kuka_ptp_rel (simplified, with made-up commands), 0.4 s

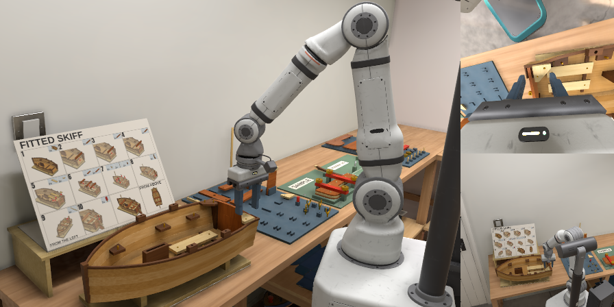R joints -2 6 136 -1 39 30, 392 7 180, -1 -2 -100, 46 89 -2, 50. Torso joints 528. Camera 46 1097 698, 33 -89 -30, -93 -36 4

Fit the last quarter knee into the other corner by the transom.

PTP_REL {A1 14.30, A2 0.69, A3 -1.84, A4 0.43, A5 1.01, A6 -0.73}
